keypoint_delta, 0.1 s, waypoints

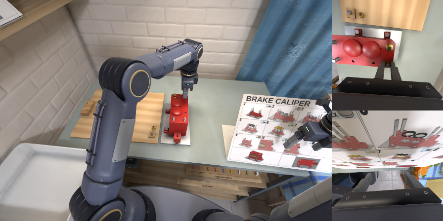R 493 495 240, -1 100 0, 100 1 -8, 92. L 91 498 514, 0 100 0, 7 0 100, 16. Base. Head 12 50. Camera 1461, 0 77 64, 100 0 0

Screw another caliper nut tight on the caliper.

R498499499502502501502500501 L500499500500500484498500516 B501500500 E501500
